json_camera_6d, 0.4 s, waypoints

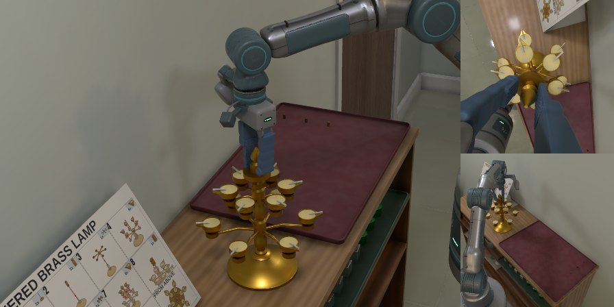R 47 17 1599, 5 86 51, -55 -40 73, 34. Base. Camera 1961, -6 -86 -51
{"arm": {"position": [0.047, 0.017, 1.599], "rotation": [-0.835, 0.315, -0.452, -0.549, -0.400, 0.734], "gripper": 0.034}, "base": [0.000, 0.000, 0.000]}

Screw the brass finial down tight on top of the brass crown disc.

{"arm": {"position": [0.040, 0.020, 1.595], "rotation": [-0.428, 0.481, -0.765, -0.902, -0.180, 0.391], "gripper": 0.033}, "base": [0.000, 0.000, 0.000]}
